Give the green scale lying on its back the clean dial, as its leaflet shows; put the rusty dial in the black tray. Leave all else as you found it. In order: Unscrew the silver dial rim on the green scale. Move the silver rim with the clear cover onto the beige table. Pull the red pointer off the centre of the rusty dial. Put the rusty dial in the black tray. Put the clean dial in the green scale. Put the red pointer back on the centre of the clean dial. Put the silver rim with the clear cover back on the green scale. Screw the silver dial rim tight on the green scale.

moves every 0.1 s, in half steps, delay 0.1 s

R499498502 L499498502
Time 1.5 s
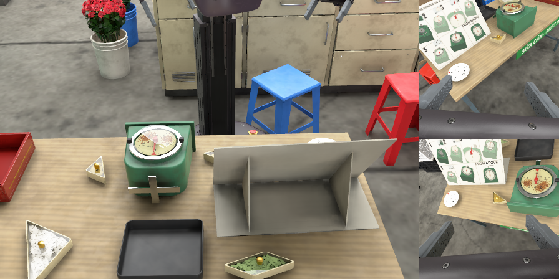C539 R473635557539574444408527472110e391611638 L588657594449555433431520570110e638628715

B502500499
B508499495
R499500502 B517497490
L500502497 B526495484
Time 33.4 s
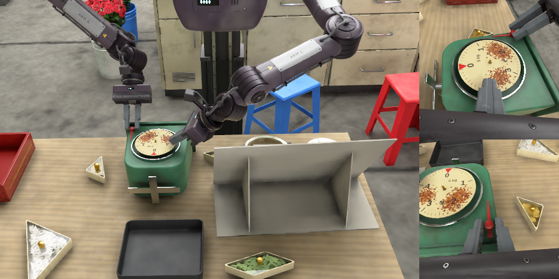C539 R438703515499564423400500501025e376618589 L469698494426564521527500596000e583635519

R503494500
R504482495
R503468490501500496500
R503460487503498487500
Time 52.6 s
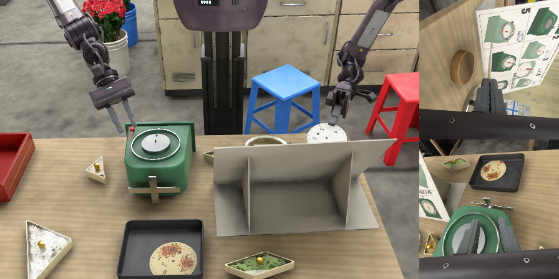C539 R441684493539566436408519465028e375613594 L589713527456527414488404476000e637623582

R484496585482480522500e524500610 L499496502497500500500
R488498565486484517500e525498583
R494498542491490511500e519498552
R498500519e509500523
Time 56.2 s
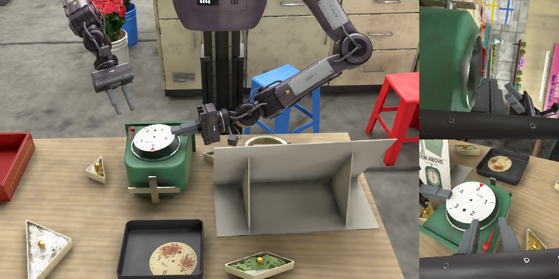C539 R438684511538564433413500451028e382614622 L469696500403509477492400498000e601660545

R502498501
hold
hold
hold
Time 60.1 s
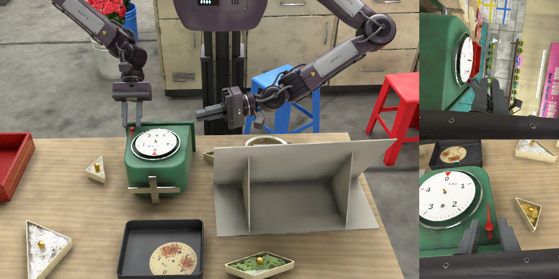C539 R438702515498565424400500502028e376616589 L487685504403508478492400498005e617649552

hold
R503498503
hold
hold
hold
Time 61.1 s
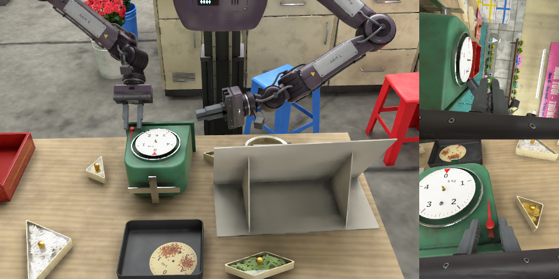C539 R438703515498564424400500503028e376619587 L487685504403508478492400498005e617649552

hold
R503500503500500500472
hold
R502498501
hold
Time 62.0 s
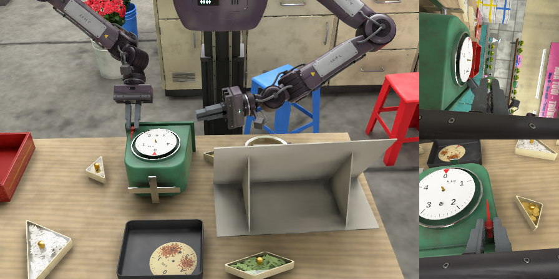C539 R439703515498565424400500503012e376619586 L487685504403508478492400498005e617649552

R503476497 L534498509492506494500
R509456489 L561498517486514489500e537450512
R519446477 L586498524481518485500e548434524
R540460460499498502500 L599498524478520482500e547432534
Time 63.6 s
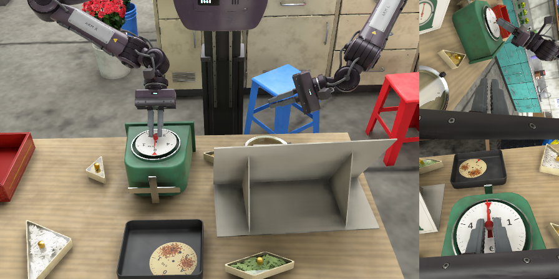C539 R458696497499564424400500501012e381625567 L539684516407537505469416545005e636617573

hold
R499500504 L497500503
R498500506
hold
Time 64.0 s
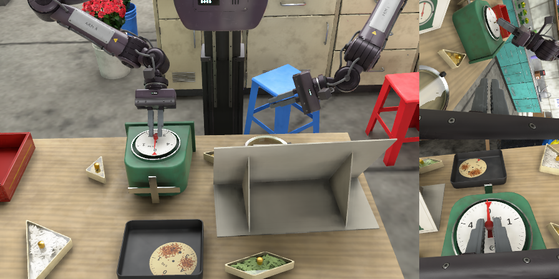C539 R458696497499564424400500501012e381625568 L539685516407537505469416545005e636617573

hold
hold
R499502502498502499500
R497506500
R499510502
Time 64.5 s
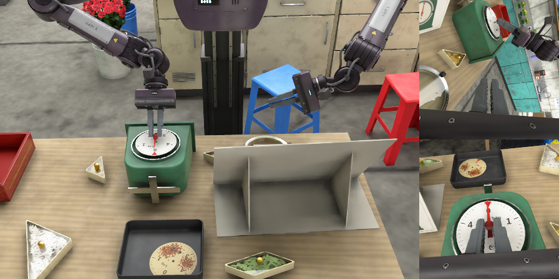C539 R458696497499564423400500502012e381625567 L539685517407537505469416545005e636617573

R499512504
R499510504
R500508503
hold
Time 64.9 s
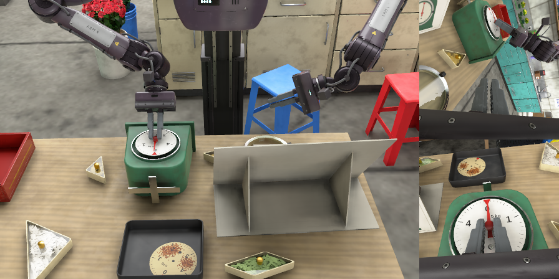C539 R458699497499564423400500502012e382626566 L539685516407537505469416545005e636617573

R500504503
hold
hold
R500502503
R500500503
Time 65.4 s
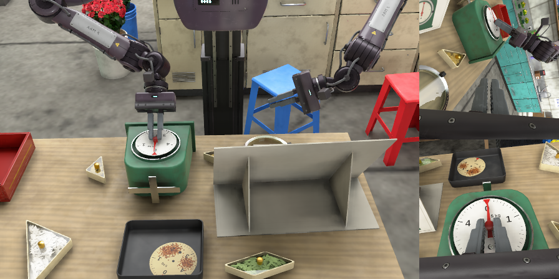C539 R457699497498564423400500502012e382626566 L539685517407537505469416545005e636617573

R500498503
hold
hold
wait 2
R500498503500500500540 L499498502498500499540
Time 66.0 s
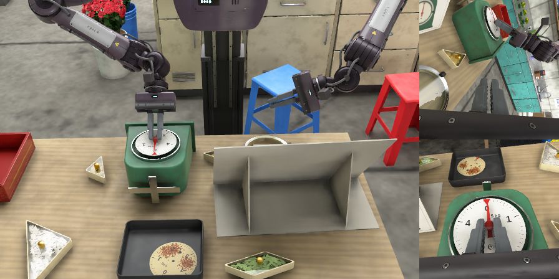C539 R457699497498564423400500502012e382626566 L539685516407537505469416545005e636617573

R500498503500500500540 L499498502498500499540
R500498503498500499540 L499500502500500500540
R500498503498500499540 L500500503500500500540
R500498503500500500540 L500498503500500500540
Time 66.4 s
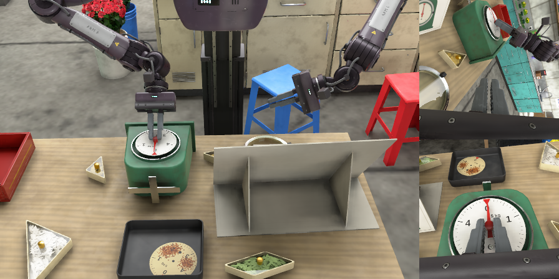C539 R457699497498564423400500502012e382626566 L538685516407538505469416545010e636617573

R499500504500500500540 L500498503500500500540
R499500504500500500540 L499500502500500500540
R500500503500500500534 L499500502500500500540
hold
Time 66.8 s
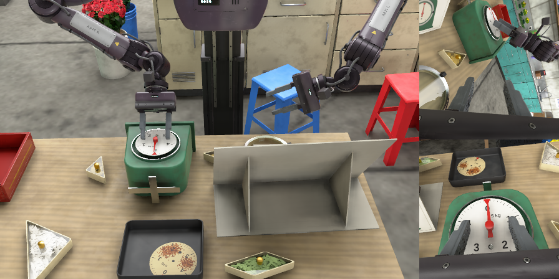C539 R458698497498564423400500502065e382626566 L539685516407537505469416545050e636617573

hold
hold
hold
R497492503 L502500504497502497500
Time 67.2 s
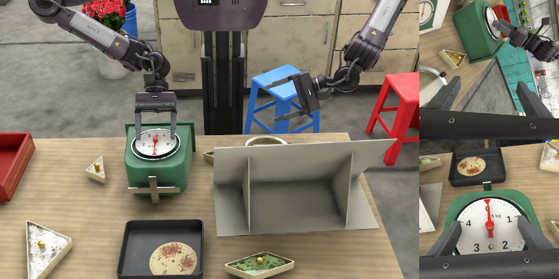C539 R458699497498564423400500502085e382626566 L539685516407537505469416545085e636617573

R497478503 L506502505492508494500
R505464504500498500500 L509504505486512489500
R515454507502492501500 L513506506483516486500
R525458510503484503500 L515506507480520484500
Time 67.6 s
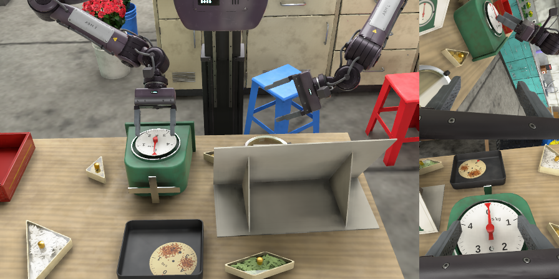C539 R458694497499564423400500501085e381625569 L540685517410542508467421551085e636616573

R537478515506476505500e501510498 L516506505478520482500
R546494517508470509500e510518482 L518508507478520482500
R550502518510466510500 L518508507478520482500
R553502517509466508500 L516508505480520481500
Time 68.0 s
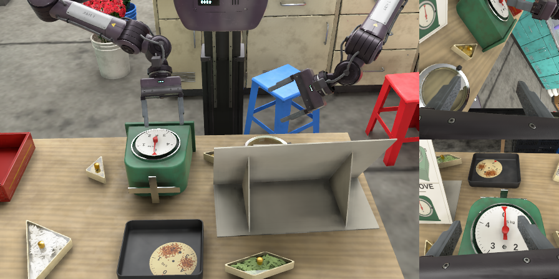C539 R466688499509567427401496484085e381626569 L544687518417555513467435568085e636616571

R553502517509466508500 L517508504480520481500
R552502519508466509500 L519506505478520482500
R552502519508466509500 L518508507478520482500
R552500519509466508500 L517508504478520482500
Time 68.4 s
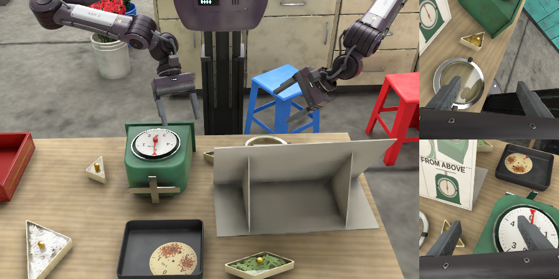C539 R478689503523573436409492459085e385628561 L548689519428568514471452582085e636616570

R552500519509466508500 L517506504478520482500
R552500519508466509500 L517508504478520482500
R550500521508468509500 L517512504478520482500
R549500519509468508500 L516522503480520481500
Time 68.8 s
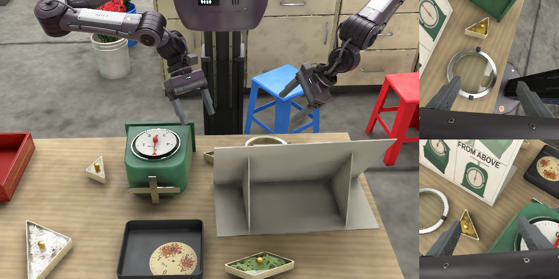C539 R490689506533579448424490436085e391629551 L552691519440579512479470593085e636615570

R550500521509466508500 L512538502480520481500
R549502519508466509500 L507560501478518482500
R548506521509466508500e541494459 L504582501480518484500
R548512521509466508500 L502588501481516485500
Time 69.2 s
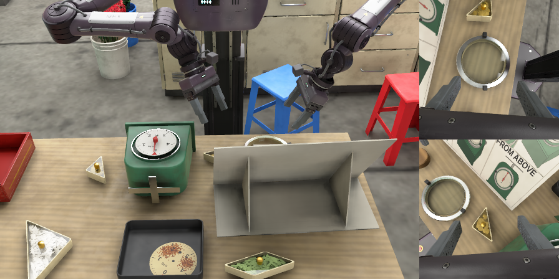C539 R501689510539584463444490418085e400630541 L555700519454588506491488599085e635617567

R546520520508466506500 L500576500485512487500
R544528518508468506500 L499558502491508492500
R543540520508468509500 L497540503495504496500
R540558520508466509500 L497524503
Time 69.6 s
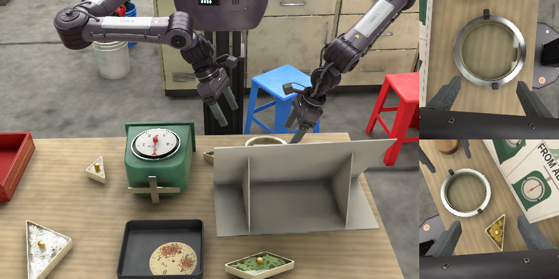C539 R512694514542589479467493406085e409630533 L555717519462592501500499600085e633622563

R539576519508466506500 L499510502
R534582518508470506500
R524574515506478505500
R515560510503486503500
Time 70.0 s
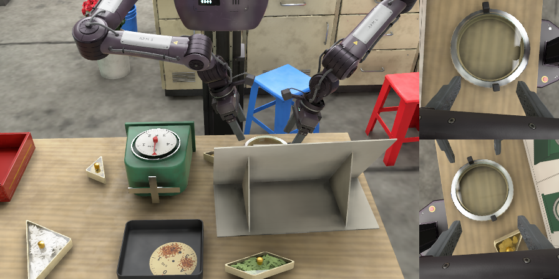C539 R521710518539592496492498400085e421636529 L555721519462593500501500600085e632623562

R506542505
R500524503500498500500
hold
R499500502
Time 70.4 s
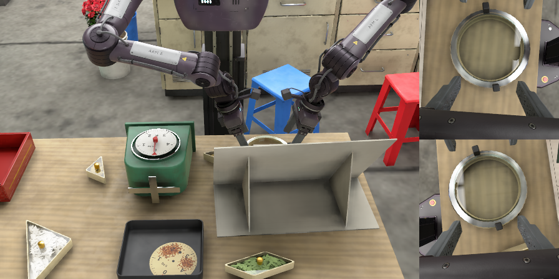C539 R524720519538593500499500400085e425640529 L555721519462593500501500600085e632623562

hold
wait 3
R497498500 L497496500
hold
hold
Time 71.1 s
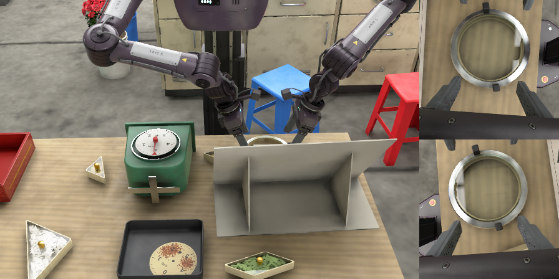C539 R524721519538593500499500400085e425640529 L555721518462593500501500600085e632623562

hold
R499510502 L497512503
R500522503 L495524503
R502532504 L493530502
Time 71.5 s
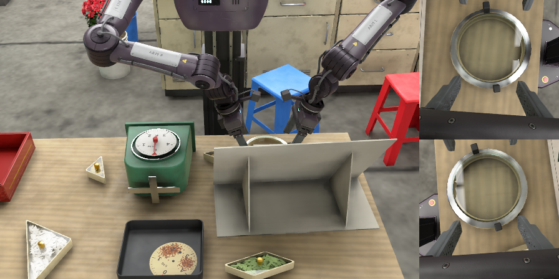C539 R524722518537593500499500400085e425641529 L555723519463593500501500600085e632624561

R504532501 L493532502
R507522501 L490522502
R513510503 L487510503
R513502503 L485502503
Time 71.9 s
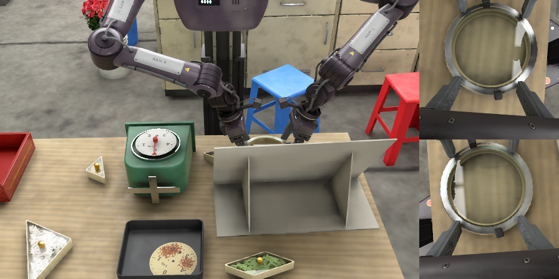C539 R525728518538593500499500400085e427644529 L553728518462593500501500600085e631627559

R510500503 L485498503
R509498502
R509496502498500499497
R509490502500500497496 L487490503
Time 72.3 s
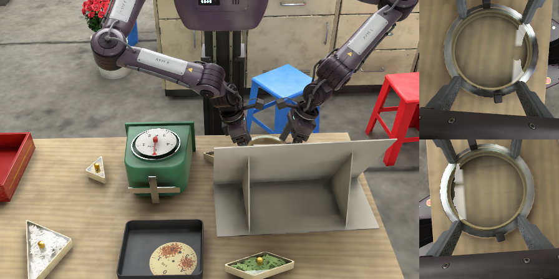C539 R526729519536593500499500400086e429644529 L553729518464593500500500600085e630628558

R509480502500500497509 L487480503
R509466502 L487466503
R509456502498500496490 L487458503
R509460502499500494514 L487464503
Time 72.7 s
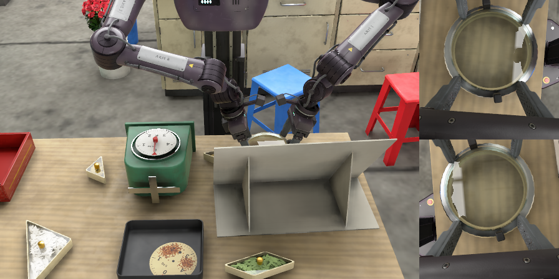C539 R526724519536593500499500400085e429643528 L553724518464593500500500600085e631626559

R509472502 L487474503
R509484502 L487484503
L487492503
R509494502500500497497
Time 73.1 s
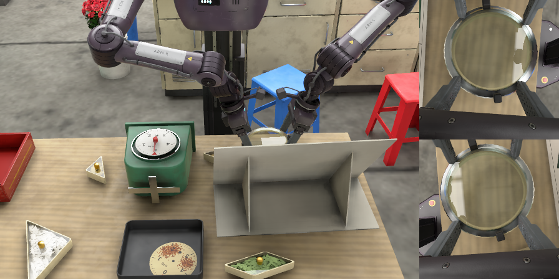C539 R527720518537593499499500400099e429641527 L552720518463593500501500600085e631625559

hold
hold
hold
hold
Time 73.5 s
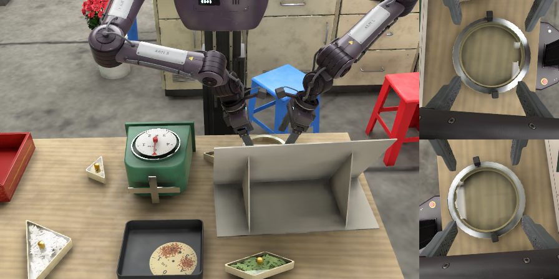C539 R528719519537593499499500400090e429641527 L551720519463593500501500600085e631625559

hold
hold
R489506504 L505508504
R482516506 L509518505
R478526508 L508526506e498504496
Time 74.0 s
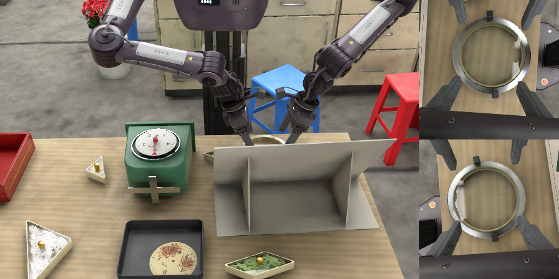C539 R527720519537593499499500400085e428641528 L552720519462593500501500600085e631625560

R479532506 L506532505e496504492
R489530504 L502528504
R499526502 L497522503
R506516502 L490514502
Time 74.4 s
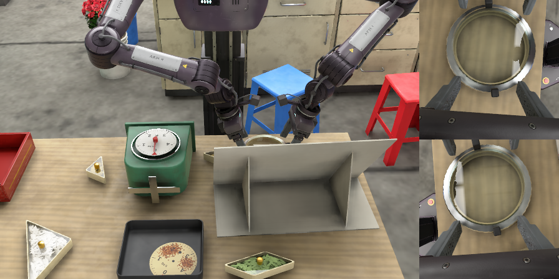C539 R523727520537593500499500400085e426643530 L553727519462593500501500600085e631626559

R512504502 L486504501
R512498502 L486498501
R512498502 L486498501
L487500503
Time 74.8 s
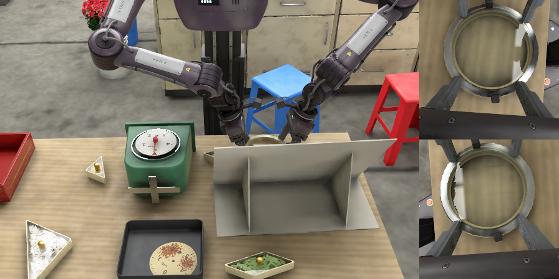C539 R525729520537593499499500400085e428644529 L552729519463593500501500600085e630627558

R509500502500500497497
R509500502500500497509
hold
hold
R509500502500500497490
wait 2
